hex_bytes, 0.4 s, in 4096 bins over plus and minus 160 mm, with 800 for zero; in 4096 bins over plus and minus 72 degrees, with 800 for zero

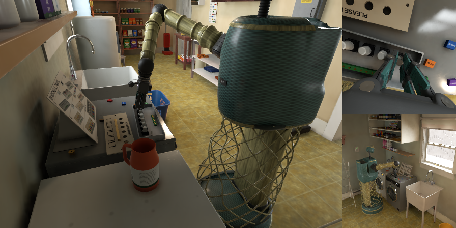R -180 511 1066, -21 98 -5, -25 0 97, 15. Base. Camera 573, 0 47 88, 100 -1 0

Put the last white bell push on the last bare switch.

7ED7FF85B800800800FEF800800800
